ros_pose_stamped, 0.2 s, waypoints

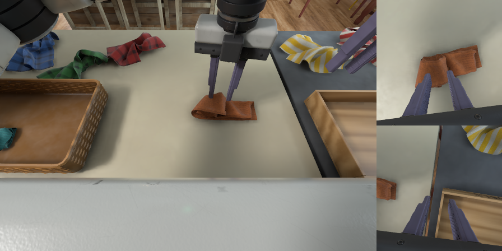R 427 -355 916, 0 7 -100, -1 -100 -7, 39. L 402 -83 852, -2 -3 -100, -22 -97 3, 34. Base. Head 0 60. Camera 137 0 1144, 50 0 -87, 0 -100 0
right_pose: {position: {x: 0.4269, y: -0.3554, z: 0.9158}, orientation: {x: -0.999, y: 0.004, z: 0.000, w: 0.036}}
right_gripper: {position: 0.0388}
left_pose: {position: {x: 0.4015, y: -0.0833, z: 0.8517}, orientation: {x: 0.994, y: -0.112, z: -0.008, w: 0.016}}
left_gripper: {position: 0.0342}
base: {forward: 0.0000, left: 0.0000, turn_left: 0.000}
head: {pan: 0.000, tilt: 1.046}

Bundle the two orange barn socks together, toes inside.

right_pose: {position: {x: 0.4269, y: -0.3551, z: 0.9159}, orientation: {x: -0.999, y: 0.004, z: 0.001, w: 0.035}}
left_pose: {position: {x: 0.4030, y: -0.0627, z: 0.8468}, orientation: {x: 0.986, y: -0.159, z: -0.016, w: 0.045}}
base: {forward: -0.0001, left: 0.0000, turn_left: 0.000}
